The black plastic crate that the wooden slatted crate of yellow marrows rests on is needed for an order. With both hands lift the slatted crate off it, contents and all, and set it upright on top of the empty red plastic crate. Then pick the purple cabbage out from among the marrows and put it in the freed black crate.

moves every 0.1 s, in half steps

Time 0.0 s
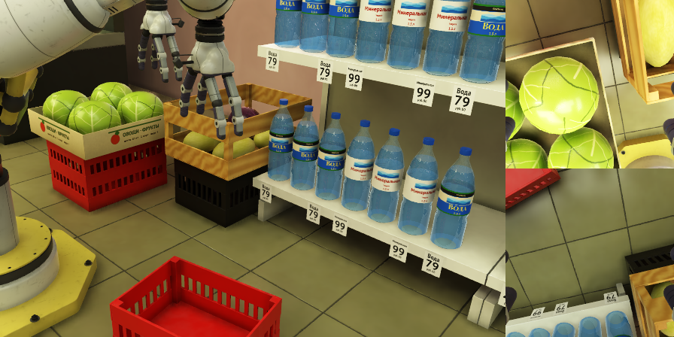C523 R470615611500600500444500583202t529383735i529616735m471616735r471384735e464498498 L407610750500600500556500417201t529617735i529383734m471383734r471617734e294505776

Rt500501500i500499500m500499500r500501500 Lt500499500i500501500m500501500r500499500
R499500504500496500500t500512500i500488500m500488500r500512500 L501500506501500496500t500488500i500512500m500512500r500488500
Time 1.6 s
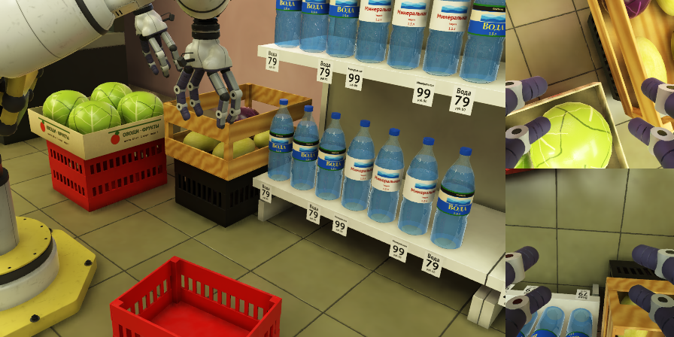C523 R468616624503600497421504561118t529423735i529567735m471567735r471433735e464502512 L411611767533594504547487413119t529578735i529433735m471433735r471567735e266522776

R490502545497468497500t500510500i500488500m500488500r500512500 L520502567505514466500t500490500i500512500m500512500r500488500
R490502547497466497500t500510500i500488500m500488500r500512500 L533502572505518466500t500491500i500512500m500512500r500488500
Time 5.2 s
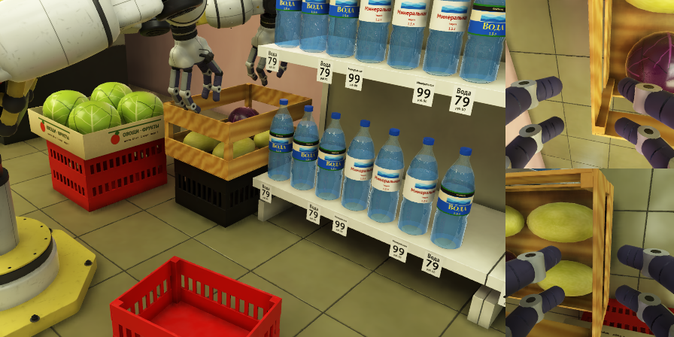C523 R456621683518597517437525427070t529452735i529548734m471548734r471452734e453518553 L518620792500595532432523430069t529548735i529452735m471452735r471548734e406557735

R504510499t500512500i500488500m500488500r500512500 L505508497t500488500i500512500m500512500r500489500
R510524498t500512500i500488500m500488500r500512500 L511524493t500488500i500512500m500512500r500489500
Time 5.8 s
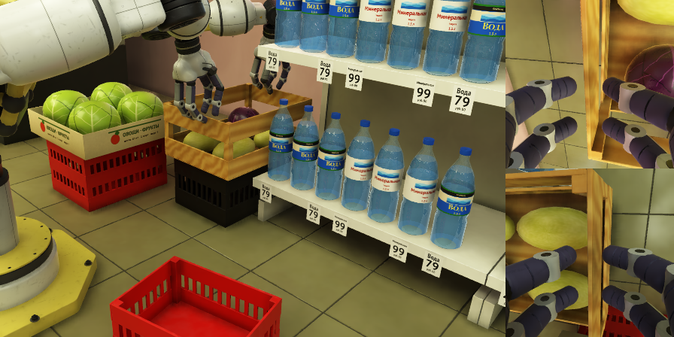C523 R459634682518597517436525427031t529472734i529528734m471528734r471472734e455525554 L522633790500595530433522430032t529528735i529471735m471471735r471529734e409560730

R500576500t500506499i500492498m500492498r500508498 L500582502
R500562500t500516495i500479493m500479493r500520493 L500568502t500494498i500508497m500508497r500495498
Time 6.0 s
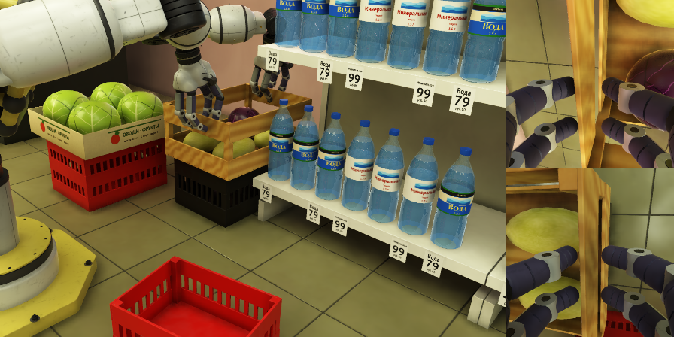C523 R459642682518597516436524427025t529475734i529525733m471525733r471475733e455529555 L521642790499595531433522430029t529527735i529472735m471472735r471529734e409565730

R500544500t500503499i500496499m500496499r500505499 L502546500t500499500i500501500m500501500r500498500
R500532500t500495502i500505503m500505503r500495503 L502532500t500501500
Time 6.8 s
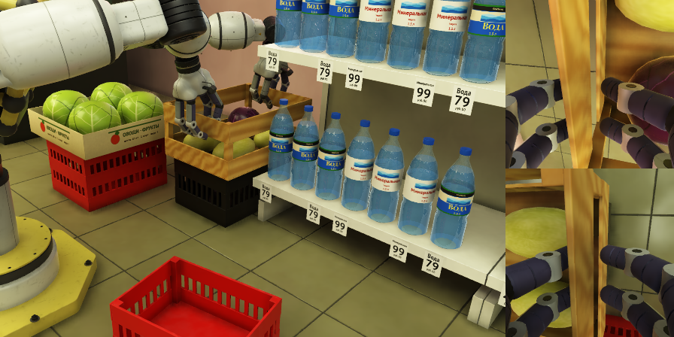C523 R458648682519597517436525427027t529474734i529526735m471526735r471474735e456533556 L522648790500595531433523430027t529526734i529474735m471474735r471527734e409568729

Rt500505500i500495500r500505500 Lt500495500i500505500m500505500r500496500
Rt500505500i500495500m500494500r500506500 Lt500495500i500505500m500505500r500496500
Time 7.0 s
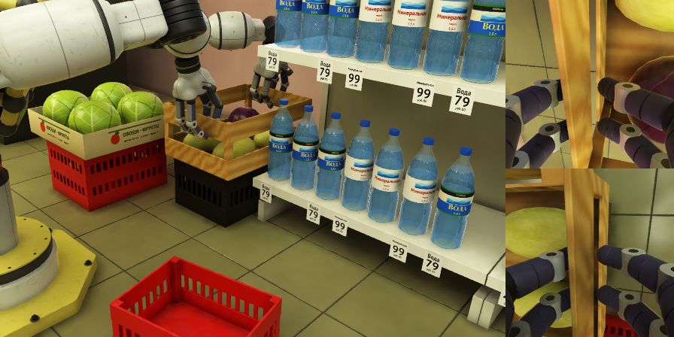C523 R458648682519597517436525427018t529478735i529521735m471522735r471478735e456533556 L522647790500595531433523430018t529522734i529478735m471478735r471523734e409568729

Rt500505500i500495500m500494500r500505500 Lt500495500i500505500m500505500r500496500
Rt500505500i500495500m500494500r500505500 Lt500495500i500505500m500505500r500496500
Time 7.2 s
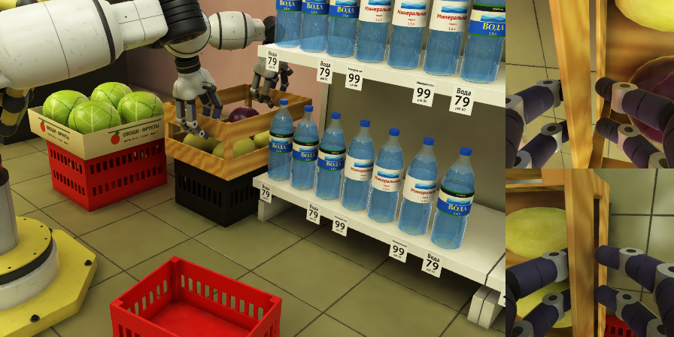C523 R458648682519597517436525427012t529481735i529518735m471518735r471481735e456533556 L522647790500595531433523430011t529518734i529481735m471480735r471521734e409568729

Rt500501500i500495500m500494500r500501500 Lt500495500i500505500m500501500r500495500
Rt500499500i500495500m500494500 Lt500495500i500500499r500496500
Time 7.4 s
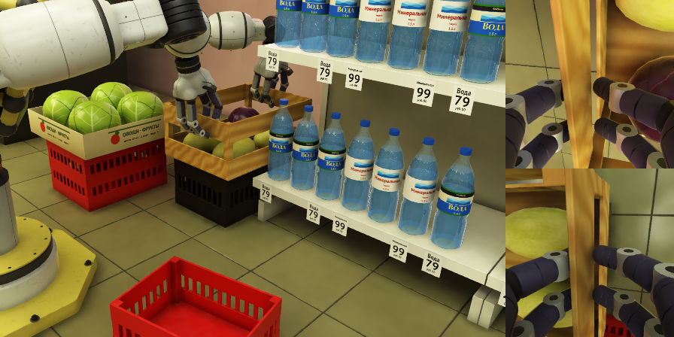C523 R459648682519597517436525427009t529481735i529516735m471515735r471482735e456533556 L522647790500595531433523430008t529515734i529482735m471481735r471518734e409568729

Ri500495500m500494500 Lt500495500i500500499r500495500
Ri500495500m500499500 Lt500495500r500495500
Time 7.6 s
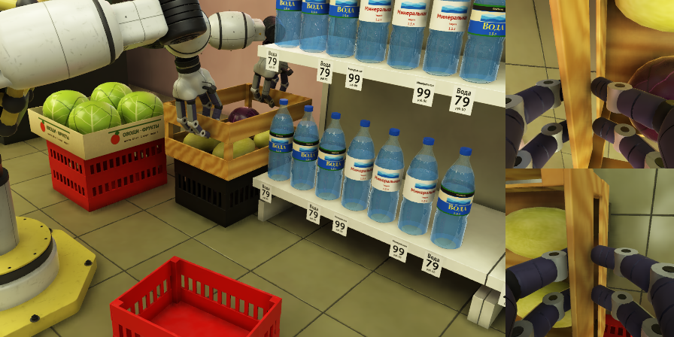C523 R458648682519597517436525427007t529480735i529513735m471513736r471481735e456533556 L522648790500595531433523430006t529513735i529480735m471480735r471516734e409568729

Rt500505498i500495498m500494497r500507497 Lt500501500r500495500
Rt500516493i500481490m500479489r500523490 Lr500495500
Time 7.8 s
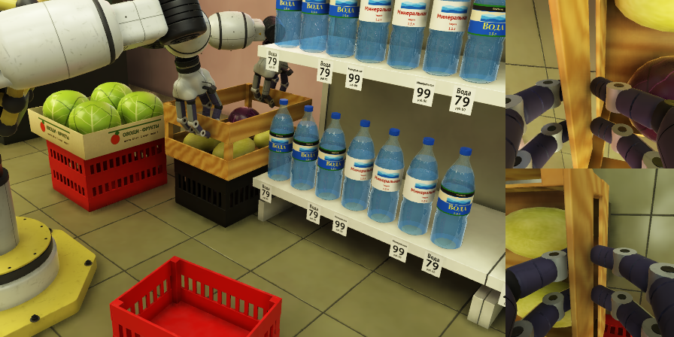C523 R458648682519597517436525427005t529481735i529512735m471512735r471481735e456533556 L522647790500595531432523430007t529513735i529480735m471480735r471513734e409568729

Rt500526488i500467482m500465481r500537482 Lt500498499m500502499r500499500
Rt500528486i500462478m500460477r500541478 Lt500488496i500514495m500515494r500488494
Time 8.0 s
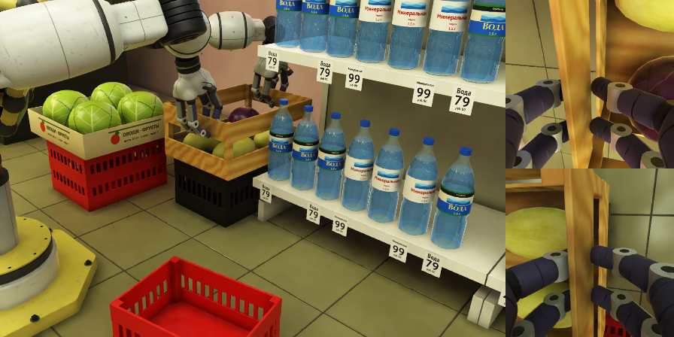C523 R458648682518597517436525427002t529483734i529511734m471511734r471483734e456533556 L522648790500595531433523430006t529513735i529480735m471480735r471512735e409568729

Lt500478490i500529487m500530486r500473486
R500498500r500540479 Lt500471485i500540479m500541478r500462478
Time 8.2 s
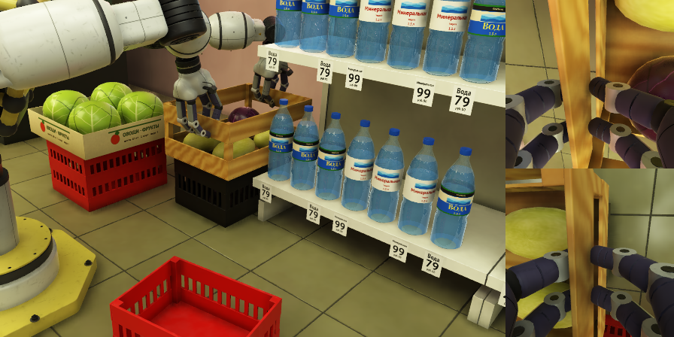C523 R459648682518597516436524427002t529483734i529511733m471511734r471484734e456533556 L522648790500595530432522430002t529510734i529482734m471482734r471510733e409568729

L500498500
R500490500 L500490500r500464480
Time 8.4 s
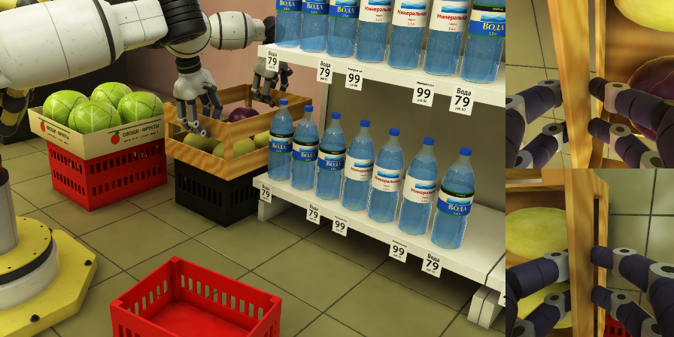C523 R459648682518597516436524427002t529484734i529511733m471511734r471484734e456533556 L522648790500595530432522430001t529510734i529483734m471482734r471510733e409568729

R500482500 L500482500m500540479
R498468500 L498468500
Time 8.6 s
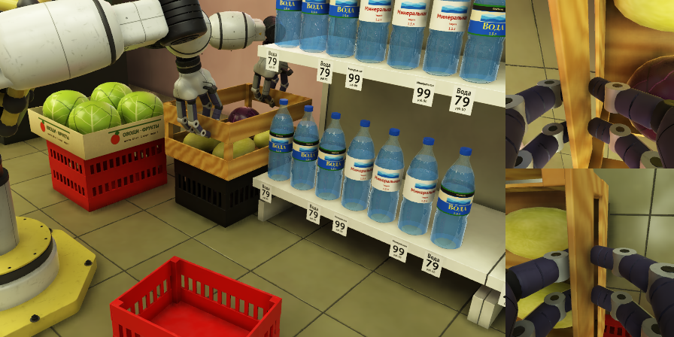C523 R459648682518597516436524427002t529484734i529511734m471511734r471484734e456533556 L521648790500595530432522430001t530510734i529483734m471482734r471510733e409568729

R493454504 L493454504
R486440509 L487440507e478492530
